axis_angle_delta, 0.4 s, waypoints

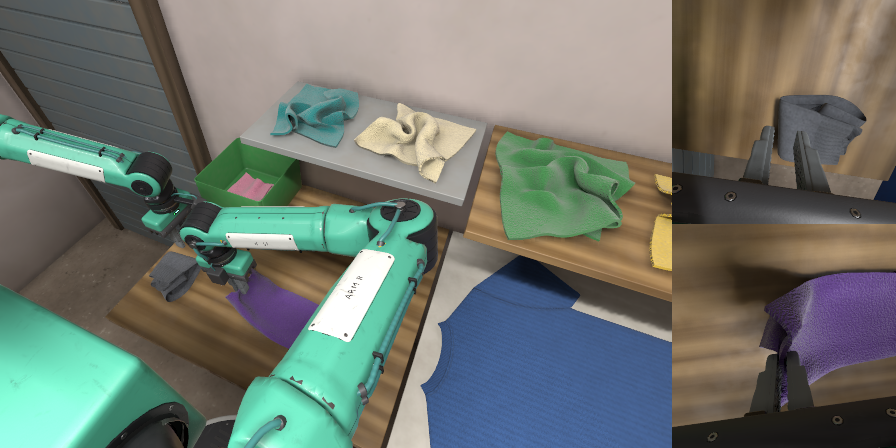R 422 53 92, 2 -12 -99, 9 -99 12, 7. L 473 250 115, 0 -1 -100, -100 0 0, 20. Base. Camera 119 -328 808, 60 27 -75, 41 -91 -1

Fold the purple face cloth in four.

right position: 0.0 -2.1 0.8; rotation: 1.00 0.07 -0.07 8.3; gripper: 0.7
left position: 0.0 0.0 0.0
base: 0.0 0.0 0.0
